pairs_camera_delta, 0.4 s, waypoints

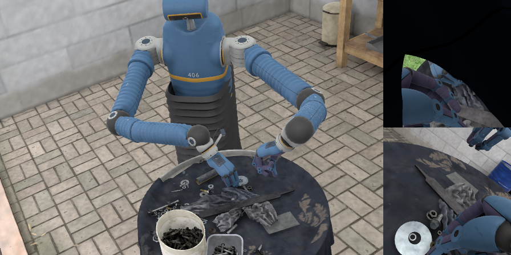R 160 215 1712, 33 72 61, 54 38 -75, 0, tips 17 28 144, 15 50 143, 6 35 76, -9 33 63. L 275 155 1543, 13 81 58, 90 16 -41, 15, tips 15 -27 144, 24 -56 142, 6 -57 142, -9 -31 71. Camera 1191, -13 -81 -57

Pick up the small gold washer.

R: position x=-1 y=-4 z=-3 rotation rx=-0.1 ry=+0.0 rz=+0.0 thumb thumb_x=-2 thumb_y=+4 thumb_z=+0 index index_x=+0 index_y=-4 index_z=-1 middle middle_x=+0 middle_y=+0 middle_z=-3 ring ring_x=+0 ring_y=+0 ring_z=+0 | L: position x=+0 y=+0 z=+0 grip=+1 thumb thumb_x=+0 thumb_y=+0 thumb_z=+0 index index_x=+0 index_y=+0 index_z=+0 middle middle_x=+0 middle_y=+0 middle_z=+0 ring ring_x=+0 ring_y=+0 ring_z=+0
